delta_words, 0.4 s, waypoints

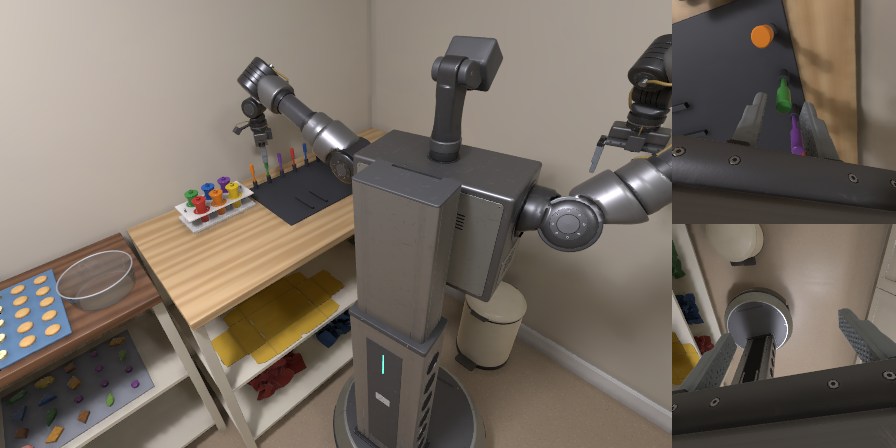R 686 482 810, 0 100 0, 78 0 -63, 110. L -330 628 1343, 0 100 0, -21 0 98, 37. Base. Camera 754, -4 59 81, 100 7 0

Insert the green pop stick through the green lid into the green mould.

R right 0 L right 1 down 20 B500500500
